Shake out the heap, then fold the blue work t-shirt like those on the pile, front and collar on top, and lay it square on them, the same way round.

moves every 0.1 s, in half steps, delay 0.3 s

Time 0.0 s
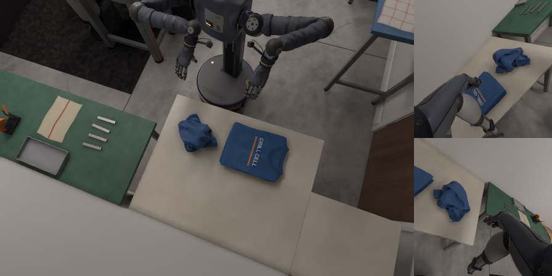C574 R449780421500600500445500417096t515488623i521606624m504606625r487607622l472604602e391738478 L531771388500600500555500583096t515512623i521394624m504394625r487393622l472396602e612744448

hold
B500500502
B501500507
B501500515
B501500523
L502500500 B502500529
B503500536
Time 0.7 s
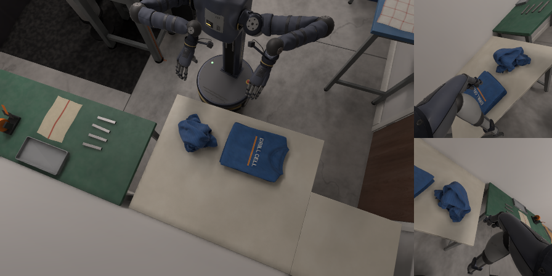C574 R451780420500600500446500416096t515488623i521606624m504606625r487607622l472604602e391738477 L533771389500600500554500584096t515512623i521394624m504394625r487393622l472396602e612744448

L502500500 B503500542
B503500549
R502500500 B504500554
B504500559
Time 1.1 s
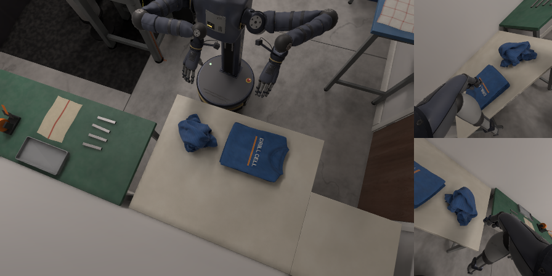C574 R460780415500600500455500411096t515488623i521606624m504606625r487607622l472604602e394738467 L545771392500600500545500589096t515512623i521394624m504394625r487393622l472396602e618744458

R502500500 B505500564
B505500569
B505500573
L501500502 B505500576
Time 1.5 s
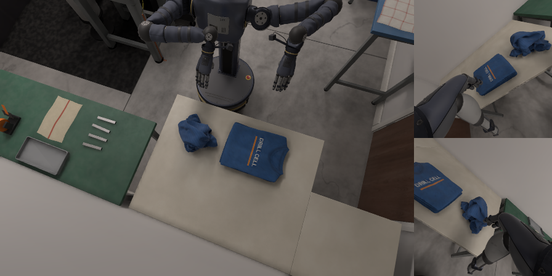C574 R478780408500600500470500404096t515488623i521606624m504606625r487607622l472604602e404738449 L565771400500600500530500596096t515512623i521394624m504394625r487393622l472396602e625744477

R502498500 B506500578
B506500581
B506500583
B506500583
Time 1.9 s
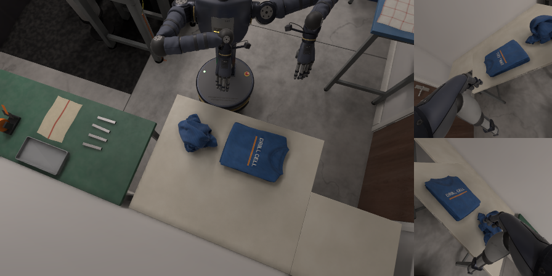C574 R502780404500600500493500400096t515488623i521606624m504606625r487607622l472604602e421738428 L590771416500600500507500600096t515512623i521394624m504394625r487393622l472396602e631744504

B506500583
B506500583
B506500582
B506500580
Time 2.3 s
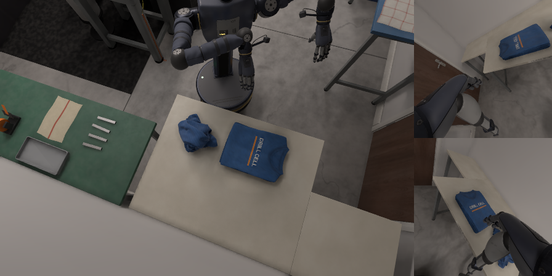C574 R530780406500600500518500402096t515488623i521606624m504606625r487607622l472604602e445738409 L611771440500600500482500598096t515512623i521394624m504394625r487393622l472396602e629744535

B506500578
B505500575
B505500571
B505500566
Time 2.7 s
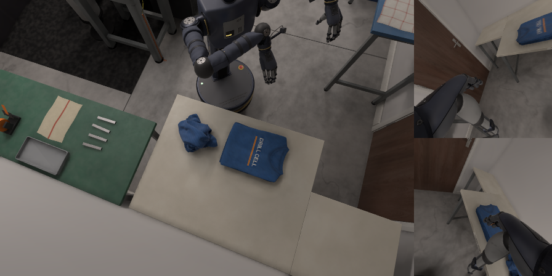C574 R556780415500600500541500409096t515488623i521606624m504606625r487607622l472604602e473738396 L626771468500600500459500591096t515512623i521394624m504394625r487393622l472396602e620744564

R498500500 B505500562
B504500557
B504500551
L498498500 B504500544
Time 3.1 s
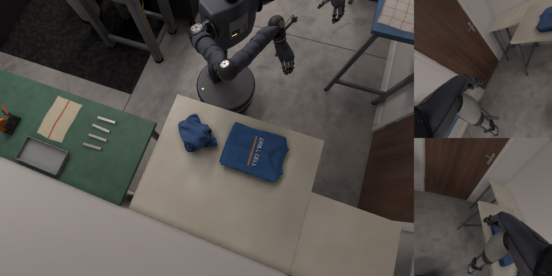C574 R576780428500600500560500420096t515488623i521606624m504606625r487607622l472604602e499738392 L634771494500600500440500580096t515512623i521394624m504394625r487393622l472396602e606744587

L499498498 B503500538
R499500498 B502500531
B502500524
B502500517
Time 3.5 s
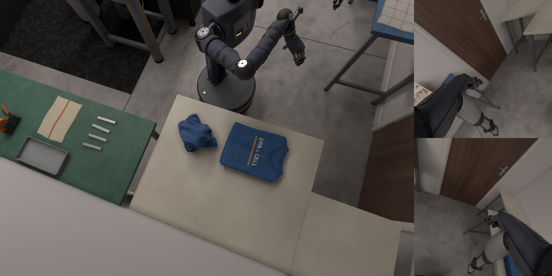C574 R588780439500600500571500430096t515488623i521606624m504606625r487607622l472604602e519738392 L635771513500600500429500570096t515512623i521394624m504394625r487393622l472396602e593744602

R499500498 L501500496 B501500510
B502500503
B510500500
B524500499
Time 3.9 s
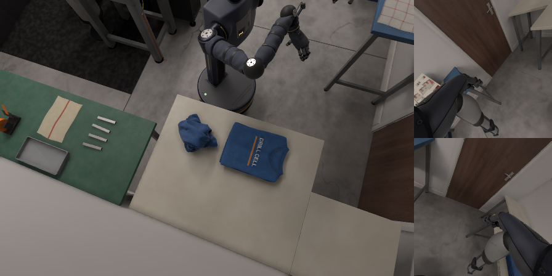C574 R592780444500600500576500435096t515488623i521606624m504606625r487607622l472604602e528738393 L635771521500600500424500565096t515512623i521394624m504394625r487393622l472396602e586744609

B539500500
B550500502
B556500502
B557500501
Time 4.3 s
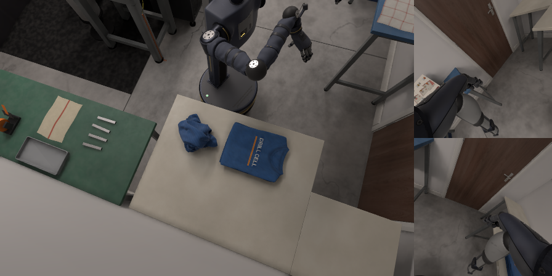C574 R597779440501600500576499435096t515488623i521606624m504606625r487607622l472604602e532738390 L639770517500600499424501565096t515512623i521394624m504394625r487393622l472396602e590744605

B553500501
L495498503 B546500501
B535500500
B521500500
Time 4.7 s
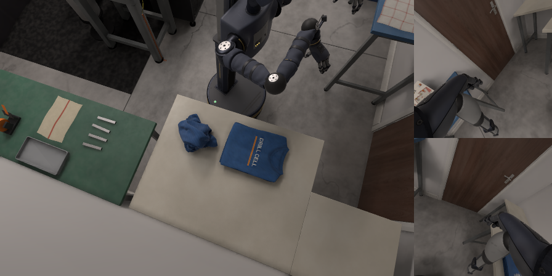C574 R617780423500600500576500435096t515488623i521606624m504606625r487607622l472604602e550738374 L659771500500600500424500565096t515512623i521394624m504394625r487393622l472396602e608744590

B507500499
B501500493
B500500484
B501500475
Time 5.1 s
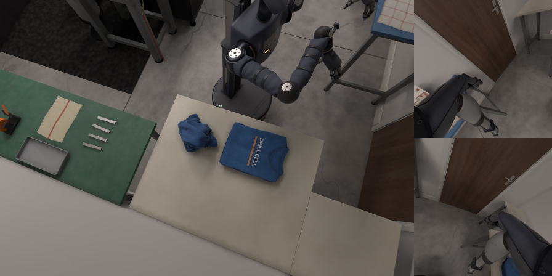C574 R627781415499600500576501435096t515488623i521606624m504606625r487607622l472604602e562738364 L670771492499600500424499565096t515512623i521394624m504394625r487393622l472396602e620744580

R502502492 L504502491 B503500467
B504500460
R499500498 B504500453
B504500447
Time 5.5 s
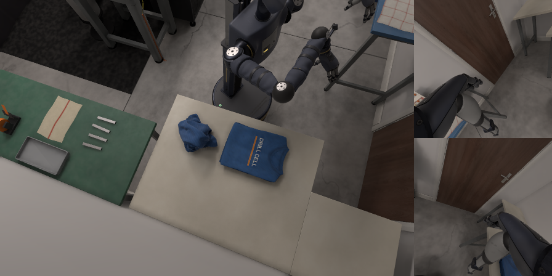C574 R623780411500600500572500431096t515488623i521606624m504606625r487607622l472604602e558738363 L669771485500600500427500569096t515512623i521394624m504394625r487393622l472396602e624744576

B504500441
B505500436
B506500431
R499500498 L499500498 B506500427
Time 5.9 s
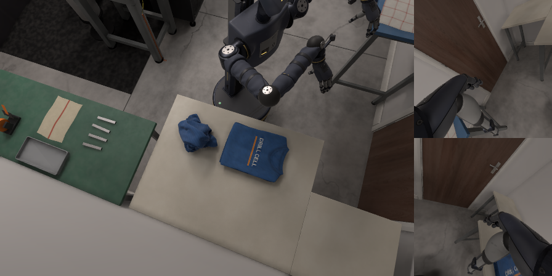C574 R613780397500600500561500421096t515488623i521606624m504606625r487607622l472604602e543738359 L670771463500600500439500579096t515512623i521394624m504394625r487393622l472396602e639744561

B506500424
B507500421
L498498500 B507500419
B507500418
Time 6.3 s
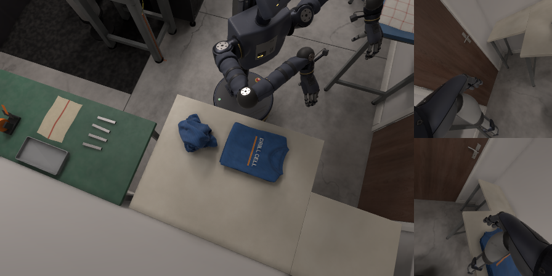C574 R596780379500600500543500410096t515488623i521606624m504606625r487607622l472604602e520738358 L666771432499600500457500590096t515512623i521394624m504394625r487393622l472396602e656744536

B507500419
B507500420
B507500421
B506500423
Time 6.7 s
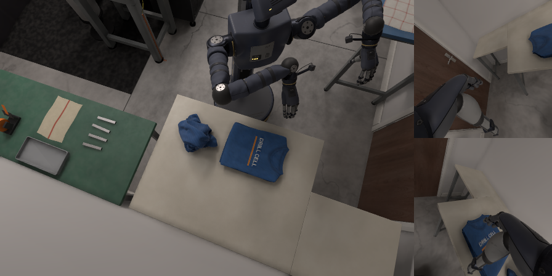C574 R572780365500600500519500402096t515488623i521606624m504606625r487607622l472604602e493738363 L653771399500600500481500598096t515512623i521394624m504394625r487393622l472396602e669744502

B506500427
B506500432
B506500437
B505500442
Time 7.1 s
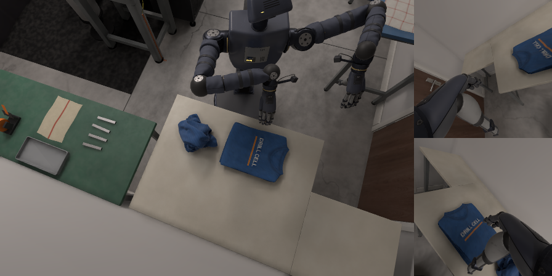C574 R546780357500600500495500400096t515488623i521606624m504606625r487607622l472604602e469738374 L633771371500600500505500600096t515512623i521394624m504394625r487393622l472396602e673744467

B504500449
L501500502 B504500456
R501498502 B503500464
B503500471
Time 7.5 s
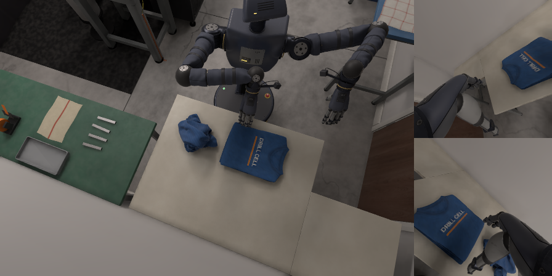C574 R525780355500600500477500403096t515488623i521606624m504606625r487607622l472604602e452738387 L613771352500600500523500597096t515512623i521394624m504394625r487393622l472396602e670744438

R502500500 B502500480
L502500500 B501500488
R502500500
hold
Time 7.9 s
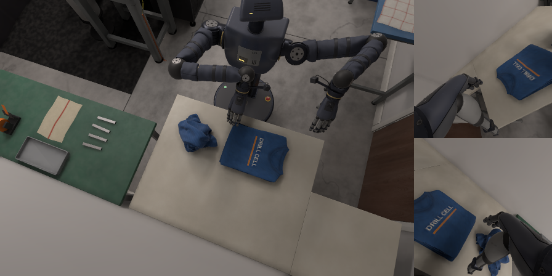C574 R513780356500600500467500406096t515488623i521606624m504606625r487607622l472604602e443738396 L601771344500600500533500594096t515512623i521394624m504394625r487393622l472396602e665744422

hold
hold
R500500500 L500500500
hold
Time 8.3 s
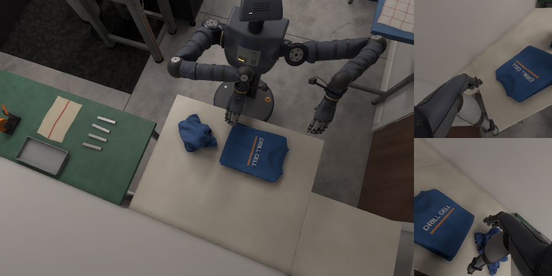C574 R512780356500600500465500406096t515488623i521606624m504606625r487607622l472604602e442738398 L599771343500600500535500594096t515512623i521394624m504394625r487393622l472396602e664744419

hold
hold
R501502502500500498500
R503506505503500495500
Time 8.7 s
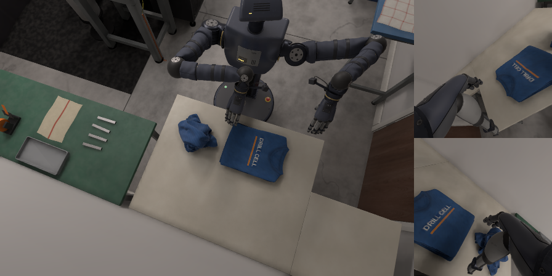C574 R512780356500600500465500406096t515488623i521606624m504606625r487607622l472604602e442738398 L599771343500600500534500594096t515512623i521394624m504394625r487393622l472396602e664744420

R508510508509500490500e493504503
R513514513512502482500e491504504
R516516518516504477500e485510505
R521516523519504472500e483514504
R528516529522504466500e480516506
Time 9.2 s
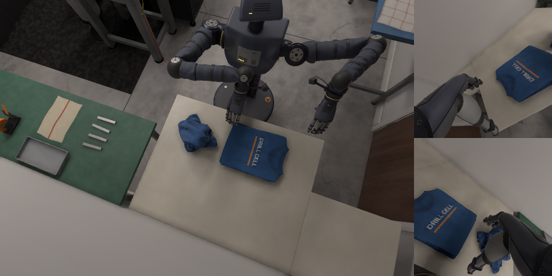C574 R514781358504600503466504406096t515488623i521606624m504606625r487607622l472604602e441738398 L599771343500600500534500594096t515512623i521394624m504394625r487393622l472396602e664744420

R533514533526506461500e478520507
R536510537531510456500e477520509
R540502540536514451500e473522512
R543490543541518448500e470522514
